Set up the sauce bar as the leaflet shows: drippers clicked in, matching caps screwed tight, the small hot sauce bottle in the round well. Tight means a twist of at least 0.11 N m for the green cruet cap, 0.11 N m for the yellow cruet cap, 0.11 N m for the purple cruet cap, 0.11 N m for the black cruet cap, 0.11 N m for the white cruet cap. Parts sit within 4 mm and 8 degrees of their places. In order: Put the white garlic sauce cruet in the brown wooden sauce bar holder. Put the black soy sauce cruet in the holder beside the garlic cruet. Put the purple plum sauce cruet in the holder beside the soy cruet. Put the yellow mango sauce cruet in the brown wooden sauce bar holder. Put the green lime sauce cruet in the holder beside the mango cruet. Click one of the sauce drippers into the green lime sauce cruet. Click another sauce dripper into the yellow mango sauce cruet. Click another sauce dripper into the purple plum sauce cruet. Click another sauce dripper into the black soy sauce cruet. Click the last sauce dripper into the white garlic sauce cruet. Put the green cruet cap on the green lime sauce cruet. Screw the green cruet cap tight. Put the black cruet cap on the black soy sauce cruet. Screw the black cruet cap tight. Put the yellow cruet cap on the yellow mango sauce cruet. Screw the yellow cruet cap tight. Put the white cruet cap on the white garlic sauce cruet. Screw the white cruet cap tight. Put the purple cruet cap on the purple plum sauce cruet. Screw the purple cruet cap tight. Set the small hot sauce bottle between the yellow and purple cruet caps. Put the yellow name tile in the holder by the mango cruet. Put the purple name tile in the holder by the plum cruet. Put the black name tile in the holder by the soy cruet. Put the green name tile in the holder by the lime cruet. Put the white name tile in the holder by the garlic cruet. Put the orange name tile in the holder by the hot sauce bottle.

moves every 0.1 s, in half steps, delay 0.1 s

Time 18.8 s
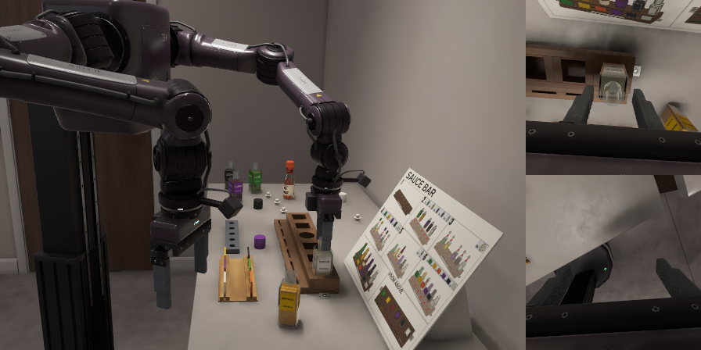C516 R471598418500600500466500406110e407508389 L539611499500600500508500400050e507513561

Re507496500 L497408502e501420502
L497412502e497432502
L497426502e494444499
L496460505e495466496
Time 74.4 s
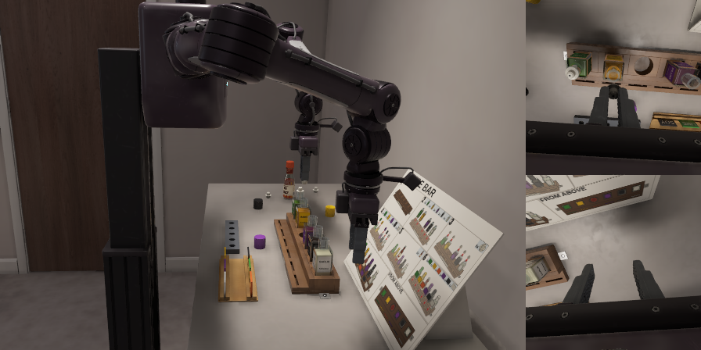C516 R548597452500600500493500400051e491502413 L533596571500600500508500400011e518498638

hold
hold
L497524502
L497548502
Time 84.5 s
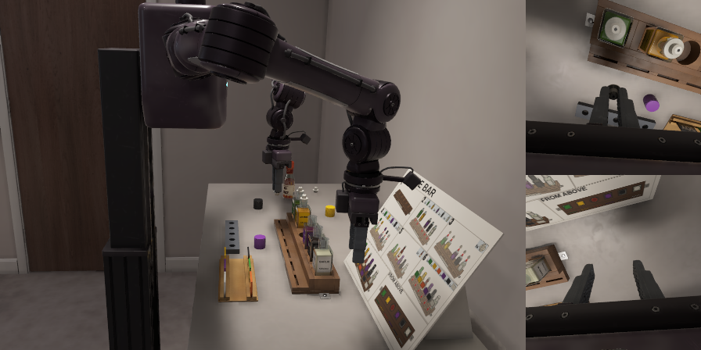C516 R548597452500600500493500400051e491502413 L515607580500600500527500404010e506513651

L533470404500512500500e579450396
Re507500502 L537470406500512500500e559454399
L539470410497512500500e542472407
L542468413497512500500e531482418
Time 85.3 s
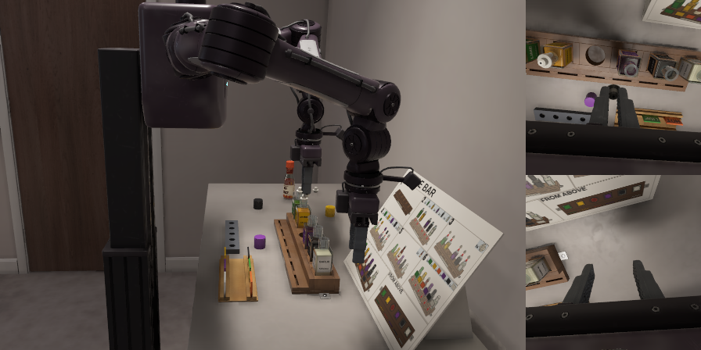C516 R548597452500600500493500400051e491501413 L532595541500600500510500401010e530497610

L515504476
L507514492
L502512499
hold
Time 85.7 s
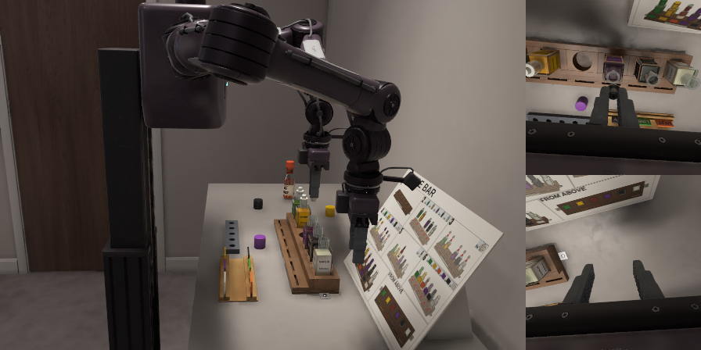C516 R548597452500600500493500400051e491502413 L536596535500600500508500400010e531497603

hold
hold
hold
hold
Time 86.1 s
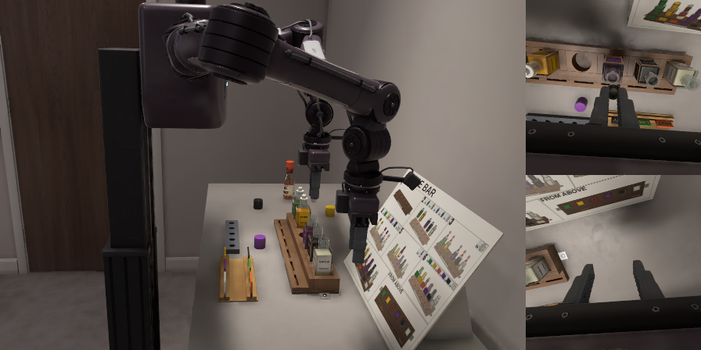C516 R548597452500600500493500400051e491502413 L536597535500600500508500400010e531497602

L498500507
hold
hold
L497498502
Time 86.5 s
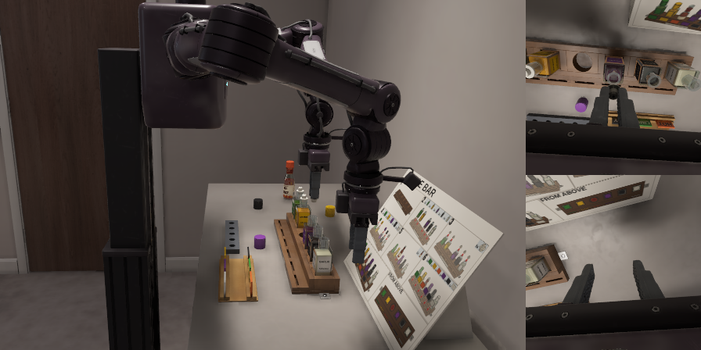C516 R548597452500600500493500400051e491502413 L536597536500600500508500400010e531497603

hold
L496502501
L496522501
L497544502
L498544501
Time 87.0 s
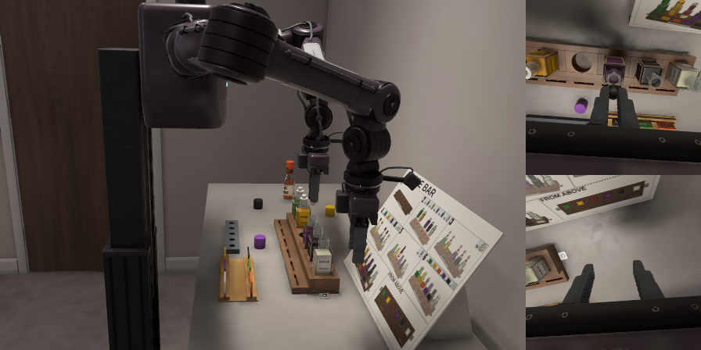C516 R548597452500600500493500400051e491502413 L536600536500600500508500400010e531499602

L498534501
L497528502
L497524502
L497522502
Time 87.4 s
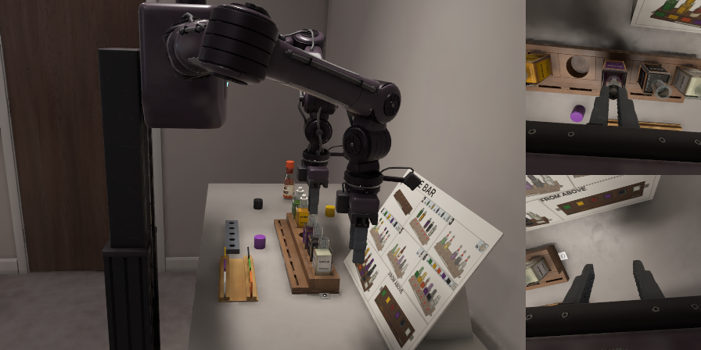C516 R548597452500600500493500400051e491502413 L536609536500600500508500400010e532505601

L497522502
L497520502
hold
hold
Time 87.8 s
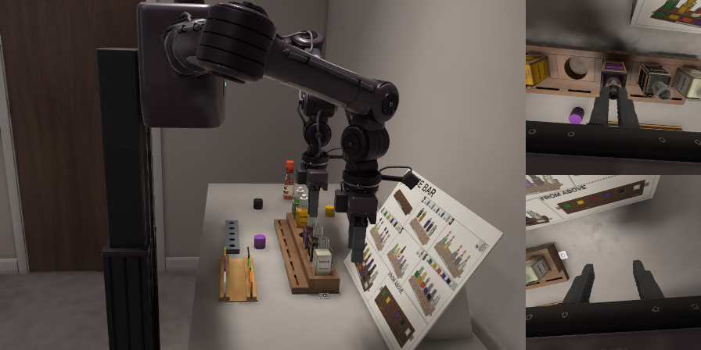C516 R547597452500600500493500400051e491501413 L536609535501600500508500400010e532505600

L497504502
L497490502
L497486502
hold
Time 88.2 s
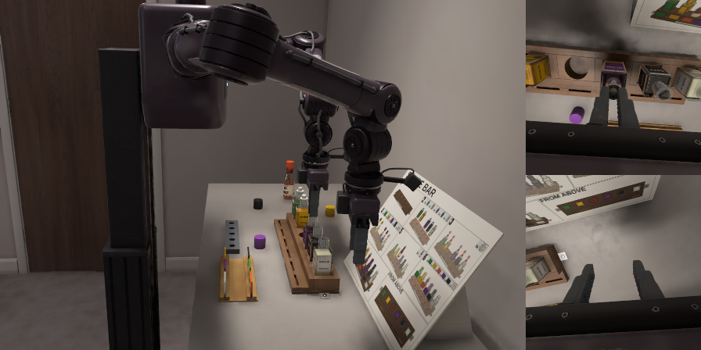C516 R548598452500600500493500400051e491502413 L536608535500600500508500400010e532505601

hold
hold
hold
L498502501
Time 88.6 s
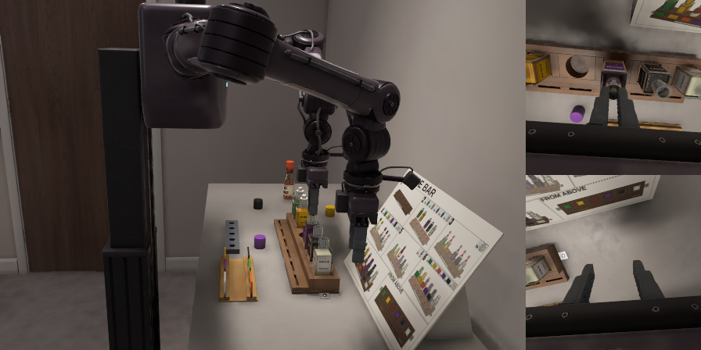C516 R547597452500600500493500400051e491502413 L536608535500600500508500400010e532504601

L498508501
L497508502
L497504502500500500518
hold
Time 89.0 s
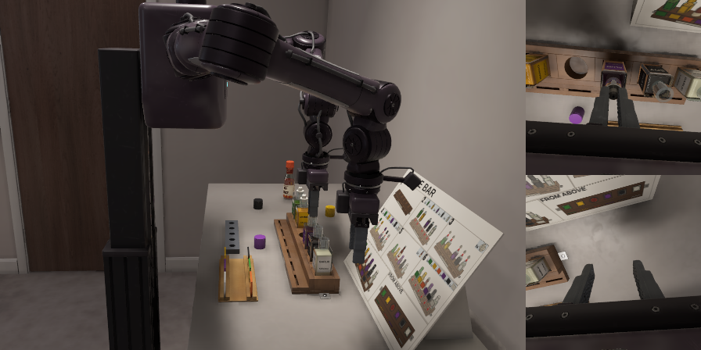C516 R548597452500600500493500400051e491502413 L536609535500600500508500400010e532505601

hold
hold
hold
hold
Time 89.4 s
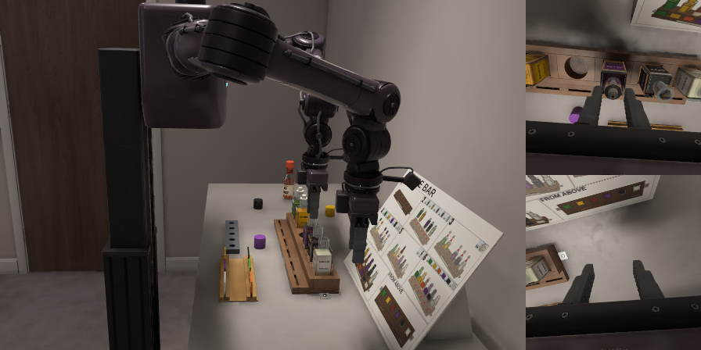C516 R548597452500600500493500400051e491502413 L536609535500600500508500400028e532505600

hold
hold
L503474513
L509452528499500498504
L523460556e492464549
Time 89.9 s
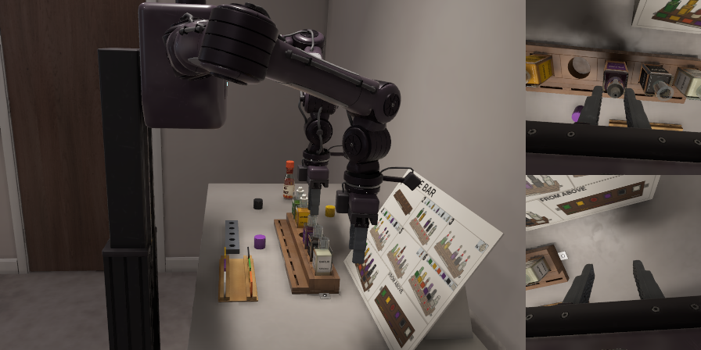C516 R548597452500600500493500400051e491502413 L537606537500600500508500400028e532504602

L534484584
L537502598
L535512599
L534514597
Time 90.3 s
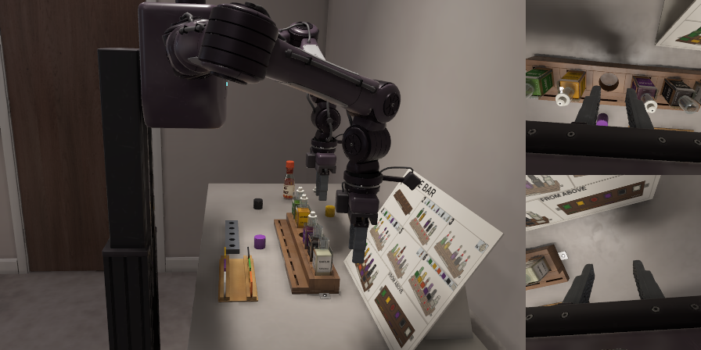C516 R548597452500600500493500400051e491501413 L544603555500600500508500400032e529498616

L531514600
L527514598
L525516599e472492549
L522516601e471494547
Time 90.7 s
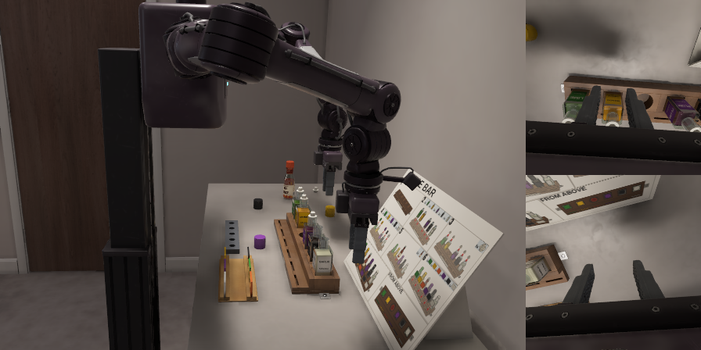C516 R548597452500600500493500400051e491502413 L552607579500600500508500400032e521497634

L522514601
L519516604e465514550
L515516602e466520544
L512514601e466518538
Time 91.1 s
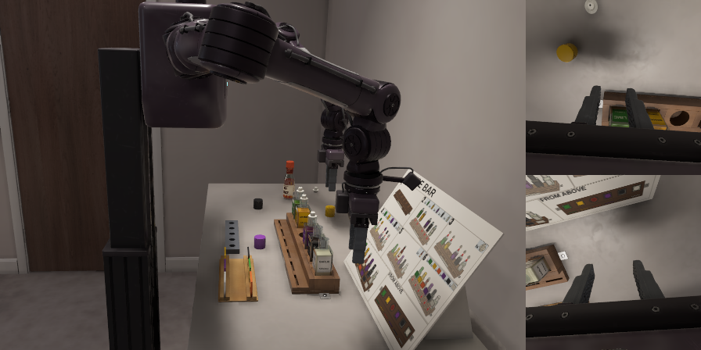C516 R548597452500600500493500400051e491502413 L557611602500600500508500400032e512499646

L511514603e465522537
L509514604500500500500e466524534
L506516604e471516527
L503516603e474514525
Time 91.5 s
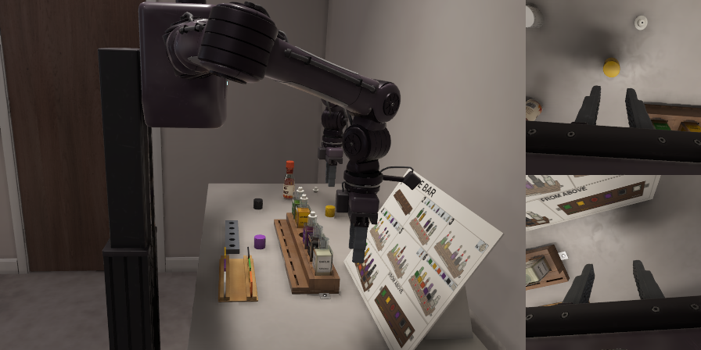C516 R547597452500600500493500400051e491502413 L559614625500600499508499400032e504503654

L501514603e476516521
L498514602e481516517
L495514602e487512513
L492514602e484516509
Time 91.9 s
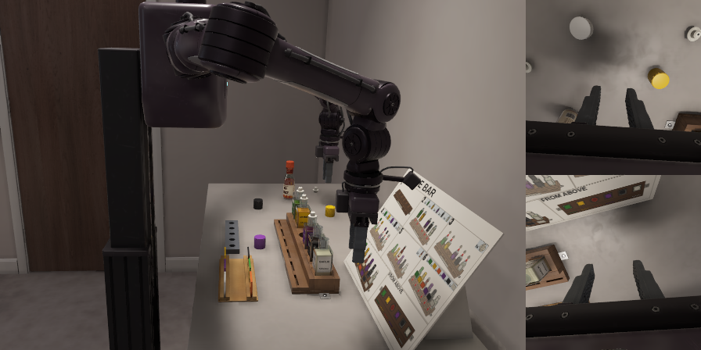C516 R548597452500600500493500400051e491501413 L559618645500600499508499400032e499505657

L491514603e489524509
L488516603e497518502
L487516601e503516498
L486514594e502526496
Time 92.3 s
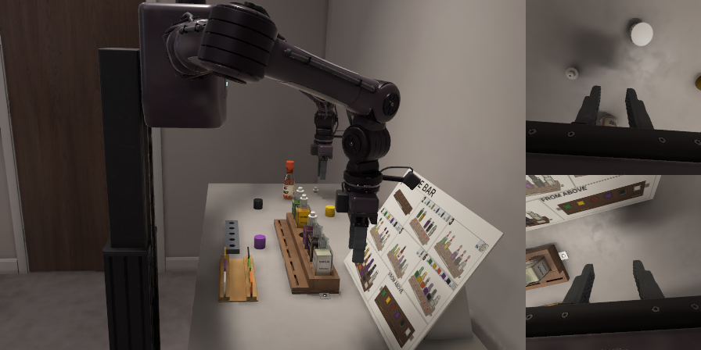C516 R548597452500600500493500400051e491502413 L557621668500600499508499400032e496509660

L483514583
L487520558
L495520529
L497512510
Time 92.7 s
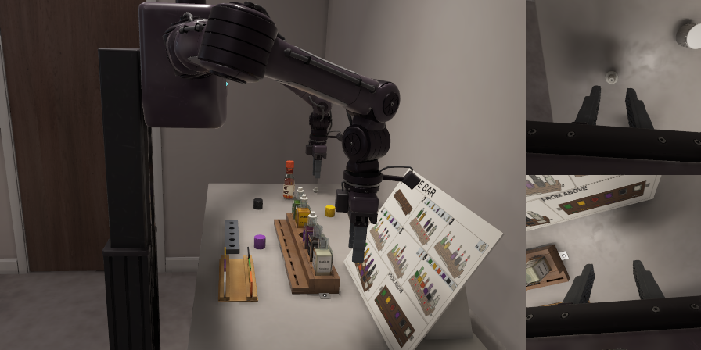C516 R547597452500600500493500400051e491502413 L555626684500600499508499400032e496514659

hold
hold
hold
hold
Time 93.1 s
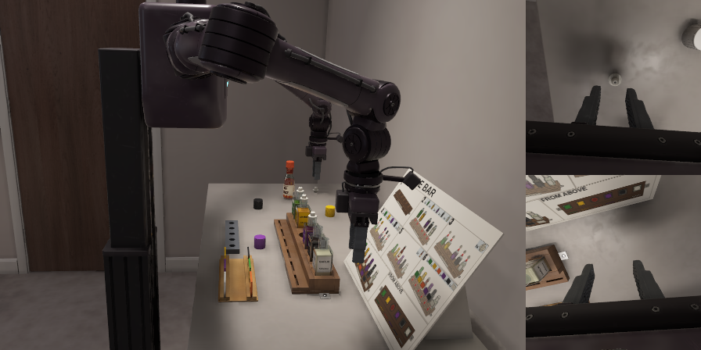C516 R547597452500600500493500400051e491502413 L555627684500600500508500400032e497515658

hold
L498498497
L498498494
hold
hold
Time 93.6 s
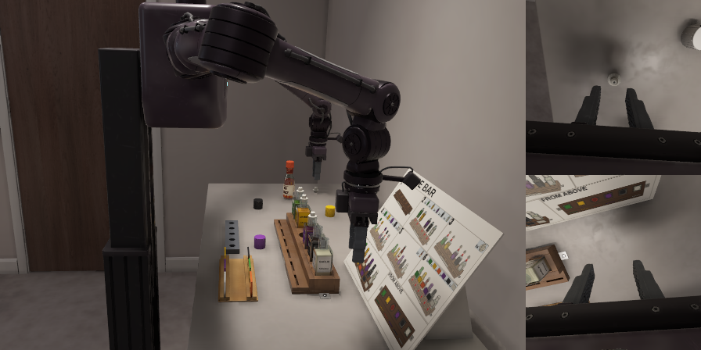C516 R548597452500600500493500400051e491502413 L555627684500600500508500400032e497515658

hold
L496514498
L498532497
L499538498
L499536498
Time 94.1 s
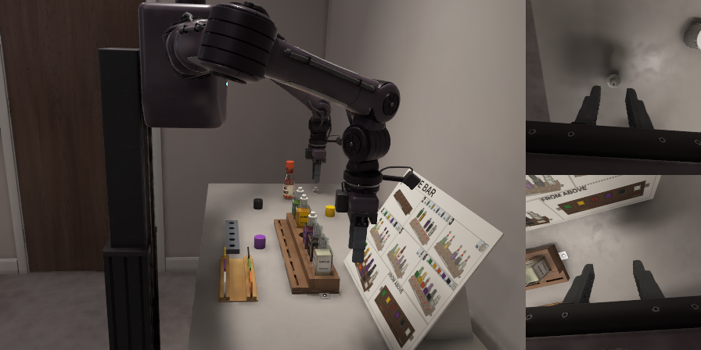C516 R547597452500600500493500400051e491502413 L555630684500600500508500400032e498517657

L499530498
L496522498
L496510498
hold
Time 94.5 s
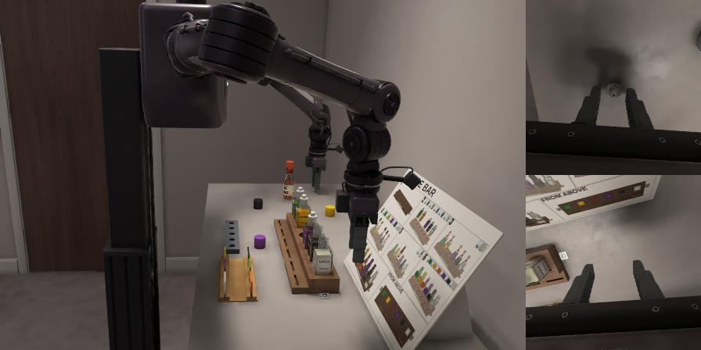C516 R548597452500600500493500400051e491502413 L555638683500600499508499400032e501523654

hold
L497498500500500500468
hold
hold
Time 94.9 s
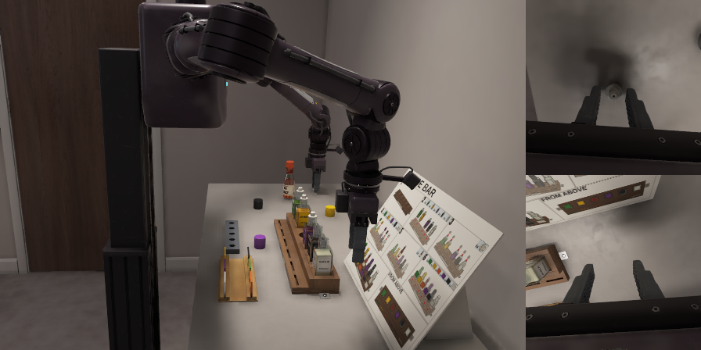C516 R548597452500600500493500400051e491502413 L555638684500600500508500400032e501523653

hold
hold
hold
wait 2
L496472485
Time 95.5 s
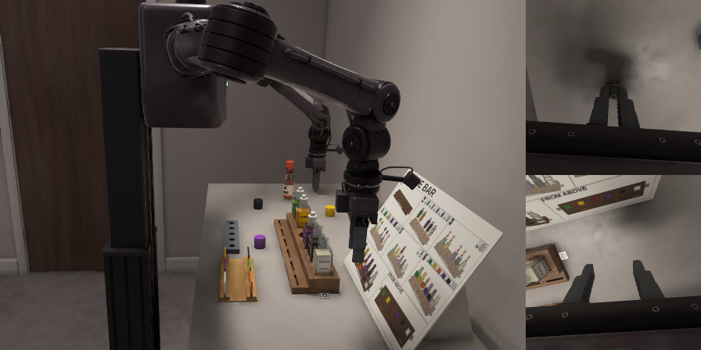C516 R548597452500600500493500400051e491502413 L555638684500600500508500400010e501523653

L494450469
L491452439
L488464411
L486470400
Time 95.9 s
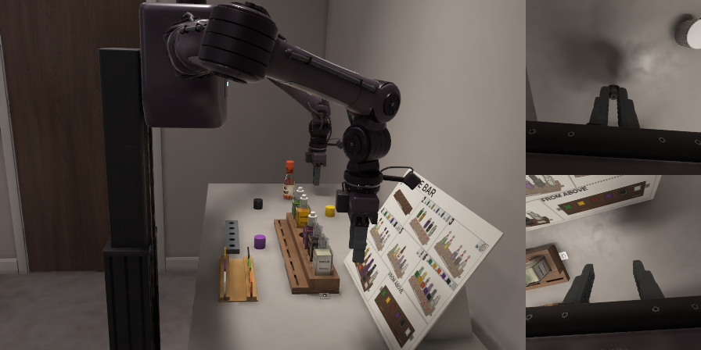C516 R547597452500600500493500400051e491502413 L554630674500600500508500400010e494514660

L487474397
L488476399
L488476399
L487476397e515488493
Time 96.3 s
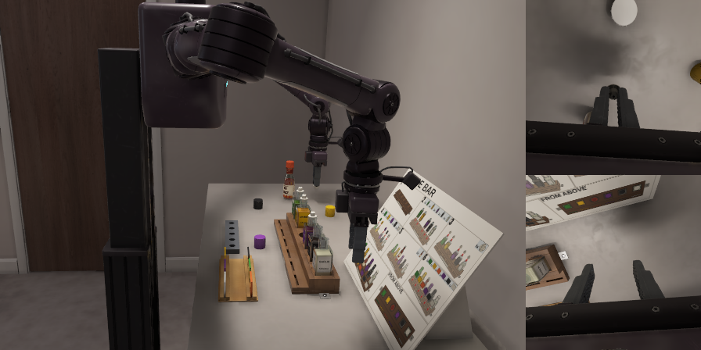C516 R548597452500600500493500400051e491502413 L552625654500600500508500400010e491512662

L487476397e520492490
L486474400e523498487
L486476400e528502484
L488476399e536502478
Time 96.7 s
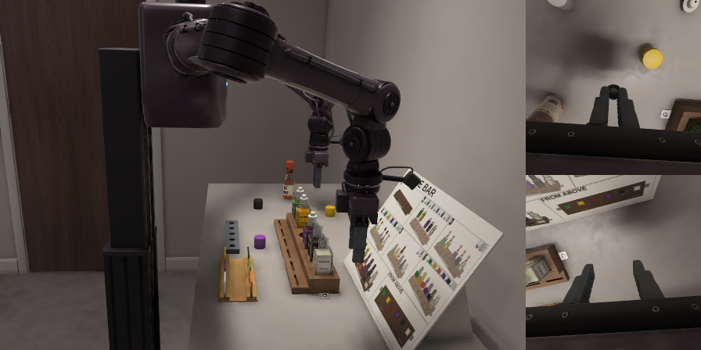C516 R548597452500600500493500400051e491501413 L549619629500600500508500400010e495510660

L485476398e542498473
L485476398
L486476400
L488474399
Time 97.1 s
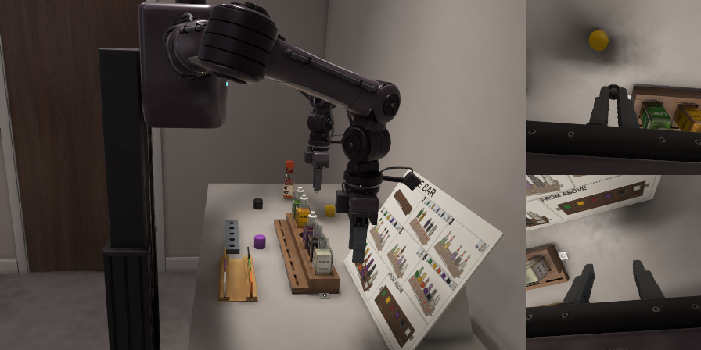C516 R548597452500600500493500400051e491502413 L547614609500600500508500400010e501510656

L486476400
L487476401
L486476400
L486476400e555494430
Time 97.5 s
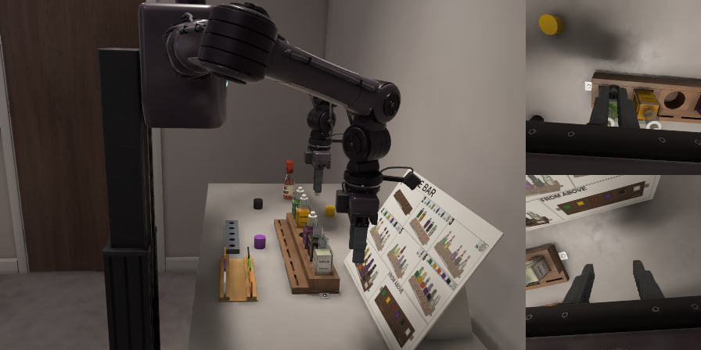C516 R548597452500600500493500400051e491502413 L545609586500600500508500400010e512511646

L486476400e556476419
L487474401e551472415
L487474401e546472409
L486476400e539480410
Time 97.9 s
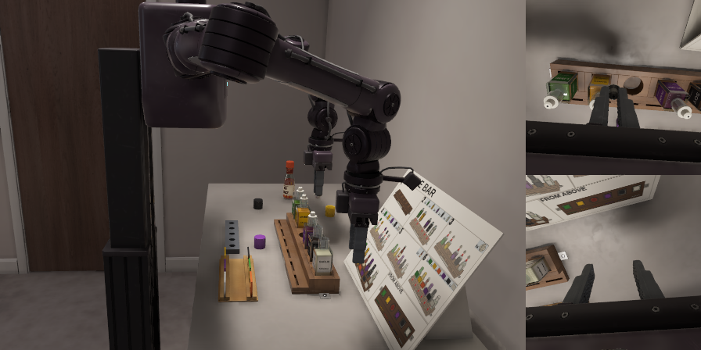C516 R548597452500600500493500400051e491502413 L542604563500600500508500400010e524507629

L486476400e530474404
L486474403e522466400
L487474404e513460399
L487476407e506474402
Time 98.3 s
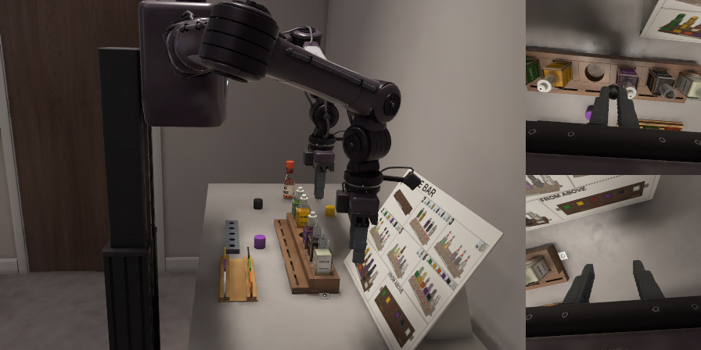C516 R548597452500600500493500400051e491501413 L540598541500600500508500400010e531501608

L487478414
L489486433
L492494450
L495506474
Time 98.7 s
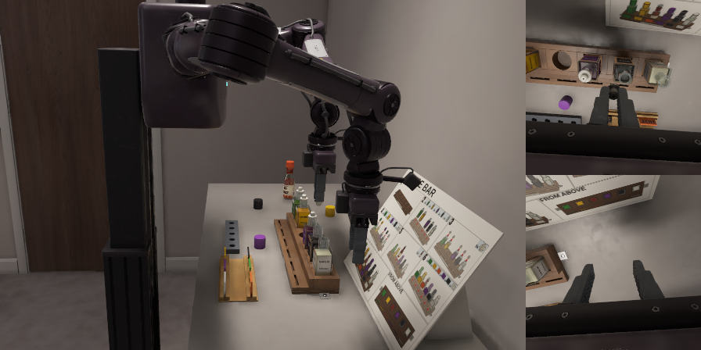C516 R548597451500600500493500400051e491501413 L537594522500600500508500400010e531497590

L497514490
L498510497
hold
L497500502
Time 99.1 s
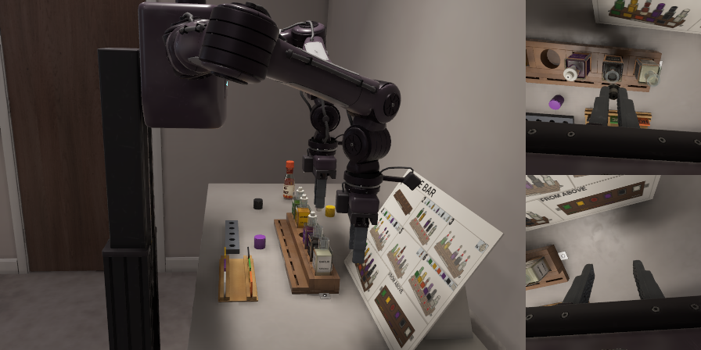C516 R548597452500600500493500400051e491501413 L537596517500600500508500400010e531499586

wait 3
L498498504
hold
L498498504
hold
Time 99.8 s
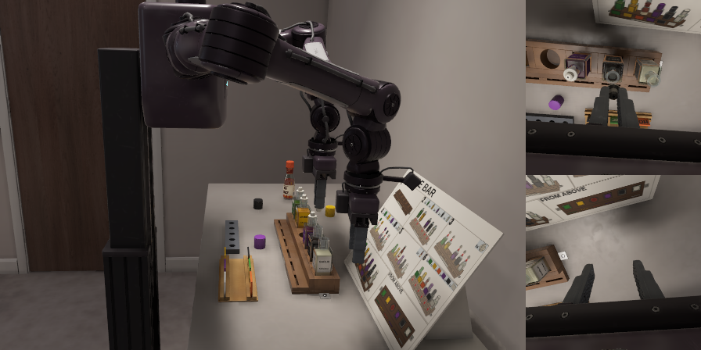C516 R548597452500600500493500400051e491501413 L537596518500600500508500400010e531499586

hold
L498524504
L498548504
L500548503
L498534501
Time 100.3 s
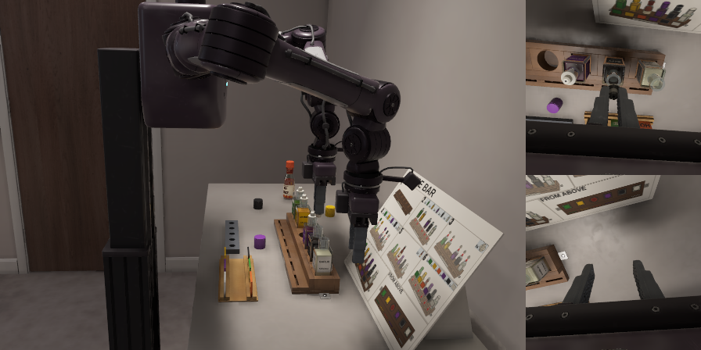C516 R548597452500600500493500400051e491501413 L537602518500600500508500400010e531502585

L497526502
L497524502
L497524502
L497522502
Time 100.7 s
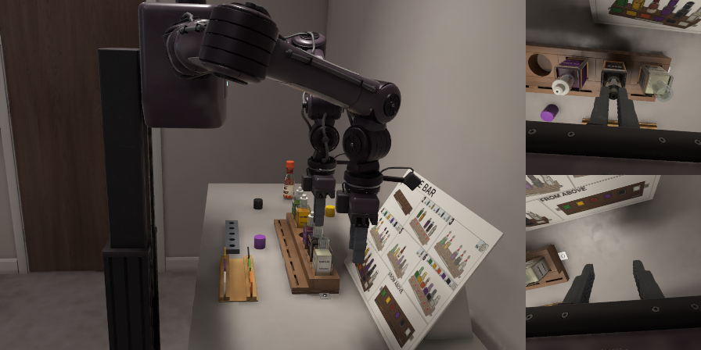C516 R548597452500600500493500400051e491501413 L537609518500600500508500400010e531506584

L498522504
hold
hold
hold
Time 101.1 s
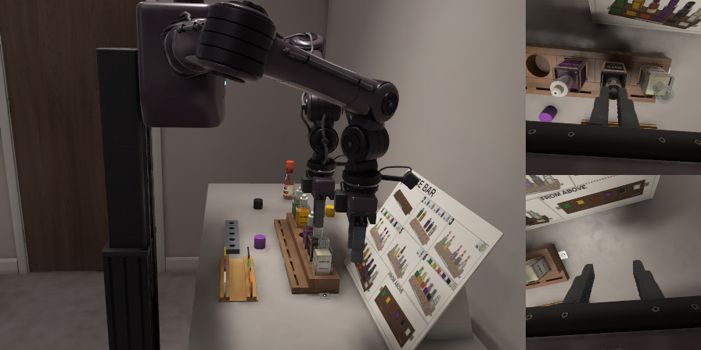C516 R547597452500600500493500400051e492501413 L537609518501600499508499400010e531507584

L498504504
L495490504
L497488502
L495488504
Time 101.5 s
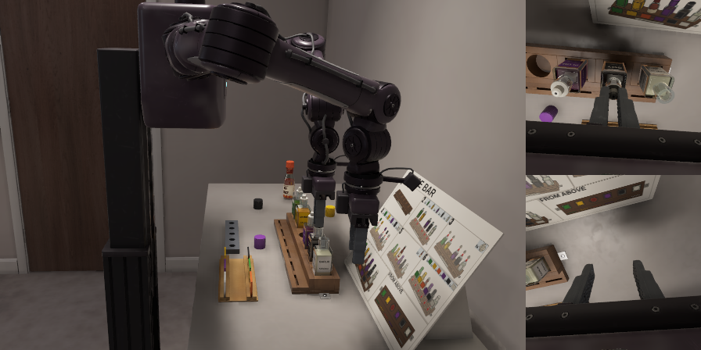C516 R548598452500600500493500400051e492501413 L538609518500600500508500400010e531507584

hold
hold
hold
L498504501
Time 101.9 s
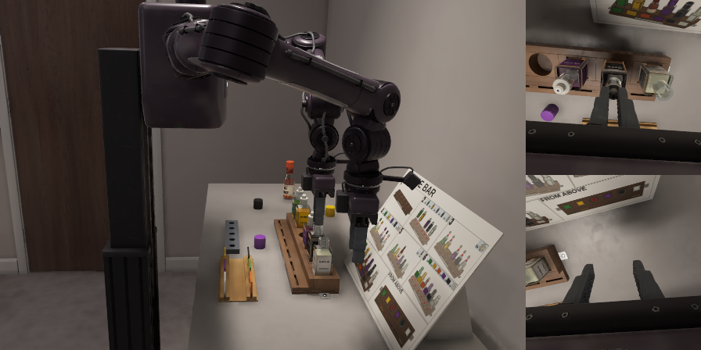C516 R547597452500600500493500400051e491501413 L537608518500600500508499400010e531506585

L498508501
L498508501
L497504502500500500518
hold
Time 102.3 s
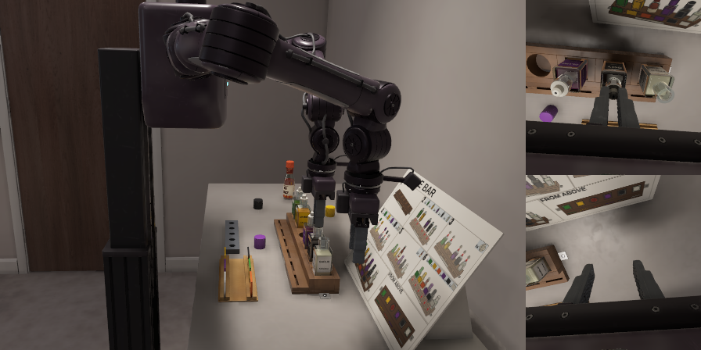C516 R548597452500600500493500400051e491501413 L537609518500600500508500400010e531507584

hold
hold
hold
hold
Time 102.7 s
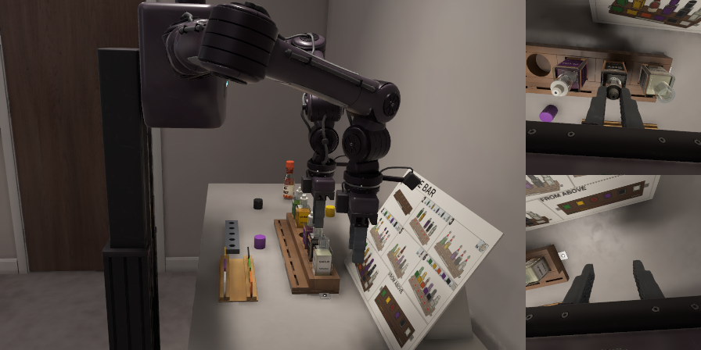C516 R548597452500600500493500400051e491501413 L537609518500600500508500400024e531507584

hold
hold
L498484504
L500470503
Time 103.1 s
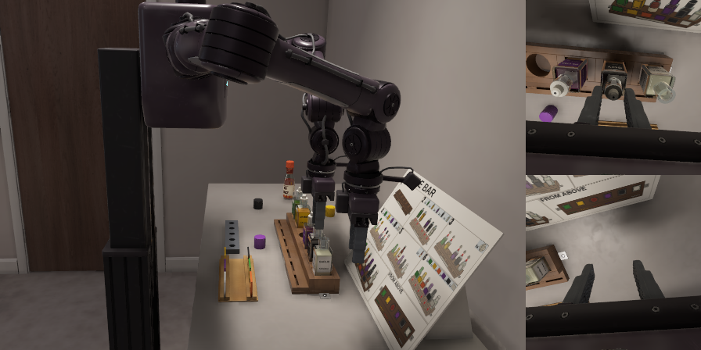C516 R548597452500600500493500400051e491501413 L537608518500600500508500400028e531506585

Re504502502 L498466501e500476497
L497468502
L497480502
hold
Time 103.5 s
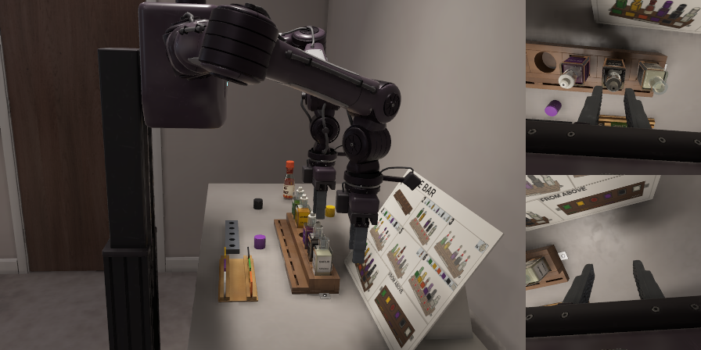C516 R548597452500600500493500400051e491502413 L537602518500600500508500400028e531502585

hold
B500500499
B500496489
B500489472
B500483457
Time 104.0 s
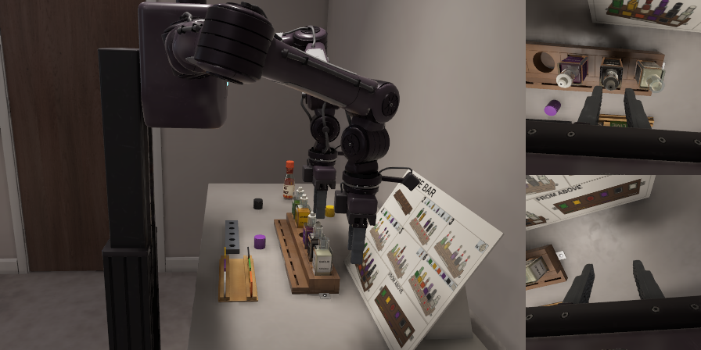C516 R545597447500600499489499401051e486502409 L537602514500600499504499400028e533502580

B500480450
B500481454
B500487467
B500495485
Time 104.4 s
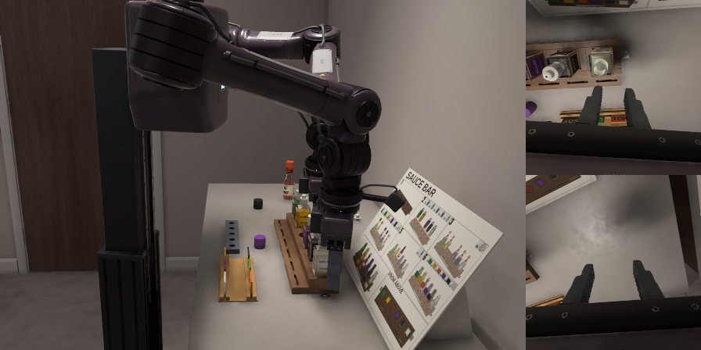C516 R532598425500600501477500403051e472502398 L533603492500600500492500400028e537502563

hold
hold
hold
hold
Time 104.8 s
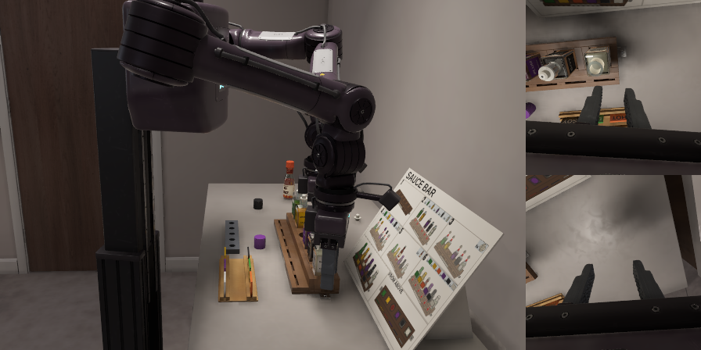C516 R532597427500600499476499403051e469501397 L533602494500600499491499400028e539502560

hold
hold
hold
hold
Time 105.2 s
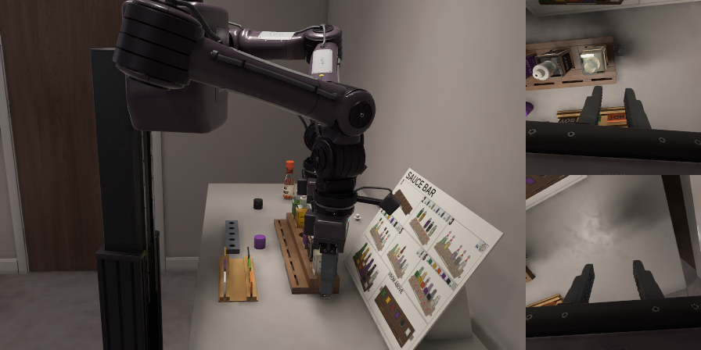C516 R531598424500600500475500403051e468502397 L532602491500600500490500400028e538502559

hold
L505478519500500500503
L512462536500498500504
L523474563
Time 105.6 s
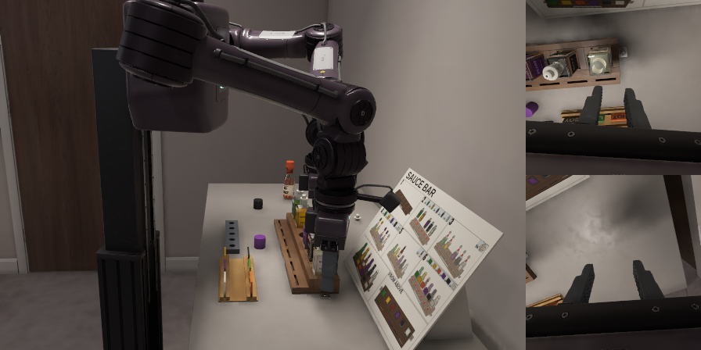C516 R531597425500600500476500403051e469502397 L534598496500600500491500400028e539499564

L531498587500496500500
R498498504 L537514598500496500500
L538520599500496500500
L537522595500496500500
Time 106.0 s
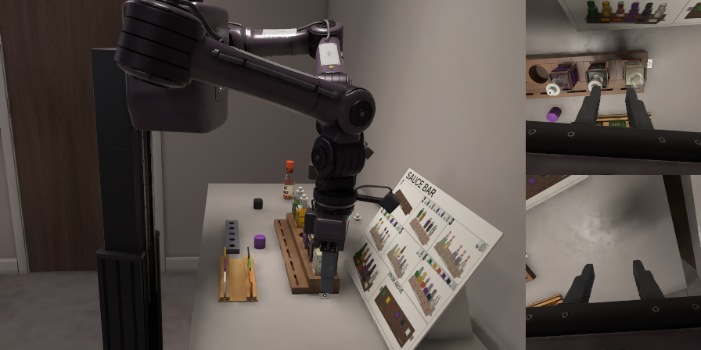C516 R531597425500600500476500403051e469502397 L541599513500600500493500400032e542498578

L536522593500496500500e495498569
L536522593500496500500
L536522593500496500500
L536522596500496500500
